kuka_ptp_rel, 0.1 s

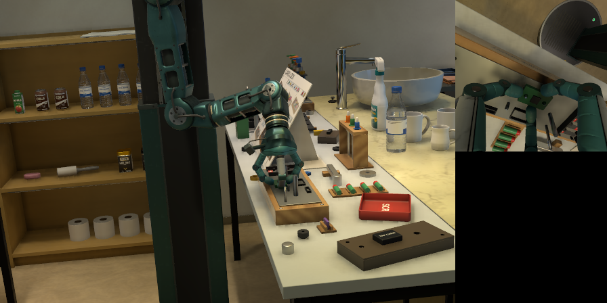R joints -69 -2 110 -37 -92 -115, 250 260 864, -1 0 -100, -100 5 1, 34, tips 0 -23 135, 22 13 136, -23 13 136. Torso joints 758. Base. Camera 1736 48 1373, -96 5 -26, 7 100 -7

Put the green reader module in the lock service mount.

GRIP(32.5)
SET_index({index_x 3.5, index_y 1.5, index_z 1.5})
SET_middle({middle_x -3.5, middle_y 1.5, middle_z 1.5})
